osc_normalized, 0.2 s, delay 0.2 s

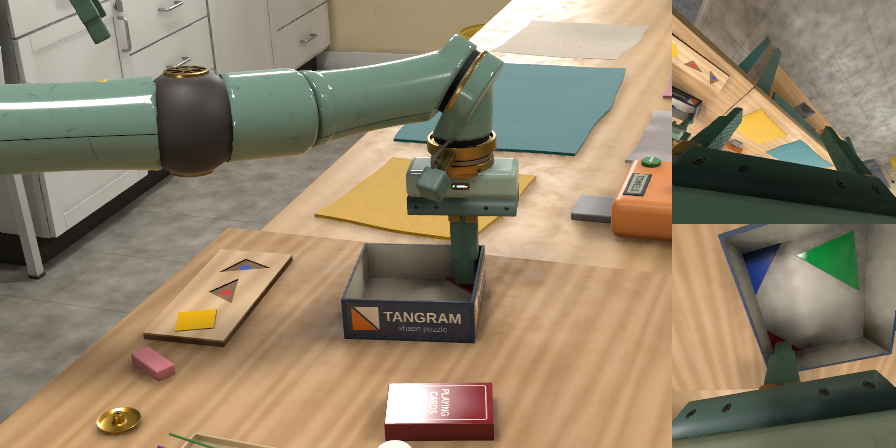R 695 -200 21, 0 0 -100, -91 42 0, 0. L 357 170 254, 34 0 -94, 0 100 0, 110. Camera 359 -1218 558, 18 90 -40, 97 -23 -8

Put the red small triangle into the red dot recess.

[0.004, 0.001, -0.004, 0.000, 0.000, 0.000, 1.00, 0.000, 0.000, 0.000, 0.000, 0.000, 0.000, -1.00]
